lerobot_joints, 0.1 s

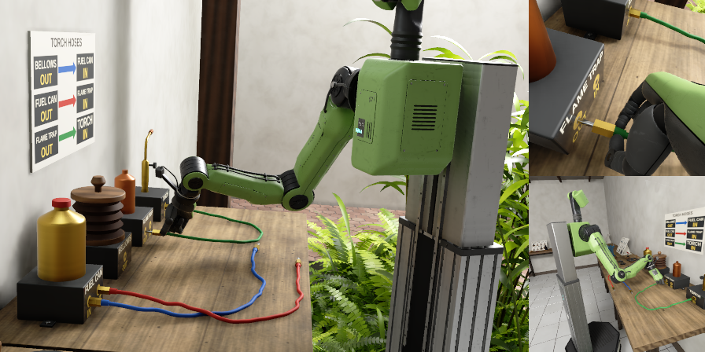R joints 8 30 98 -99 121, 478 -422 21, 44 5 -90, -39 -89 -24, 1, tips 17 34 106, 19 56 108, 7 45 63, -10 43 55. Torso joints 729. Base. Camera 797 1241 558, -33 -92 -21, -94 33 6
{"j1.pos": 8.2, "j2.pos": 29.7, "j3.pos": 98.4, "j4.pos": -98.9, "j5.pos": 121.2, "grip.pos": 1, "thumb_x.pos": 17.1, "thumb_y.pos": 34.2, "thumb_z.pos": 106.3, "index_x.pos": 18.6, "index_y.pos": 55.7, "index_z.pos": 108.0, "middle_x.pos": 6.7, "middle_y.pos": 45.0, "middle_z.pos": 62.6, "ring_x.pos": -9.9, "ring_y.pos": 42.8, "ring_z.pos": 55.1, "t1.pos": 729.0, "forward.pos": 0.0, "left.pos": 0.0, "turn_left.pos": 0.0}

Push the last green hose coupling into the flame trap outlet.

{"j1.pos": 8.6, "j2.pos": 29.5, "j3.pos": 98.1, "j4.pos": -99.0, "j5.pos": 121.0, "grip.pos": 0, "thumb_x.pos": 20.1, "thumb_y.pos": 46.2, "thumb_z.pos": 99.3, "index_x.pos": 21.6, "index_y.pos": 43.7, "index_z.pos": 101.0, "middle_x.pos": 6.7, "middle_y.pos": 45.0, "middle_z.pos": 63.0, "ring_x.pos": -9.9, "ring_y.pos": 42.7, "ring_z.pos": 55.4, "t1.pos": 729.1, "forward.pos": 0.0, "left.pos": 0.0, "turn_left.pos": 0.0}
